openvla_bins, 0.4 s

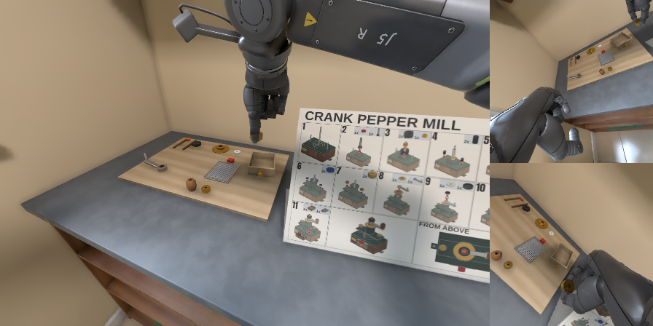R 24 -64 372, -1 85 52, 17 -51 84, 11, tips 16 28 124, 16 63 125, 7 45 63, -10 43 56, -22 42 51. L -314 -12 139, 0 85 52, 1 52 -85, 18, tips 17 -24 106, 17 -70 108, 6 -44 74, -10 -40 66, -21 -39 59. Base. Head 0 17. Camera 366, 0 -85 -52

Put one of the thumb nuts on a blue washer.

128 128 128 128 128 128 0 128 128 128 128 128 128 128 128 128 128 128 128 128 128 128 128 128 128 128 128 128 48 128 128 128 128 128 128 128 128 128 128 128 128 128 128 128 63 56 91 128 128
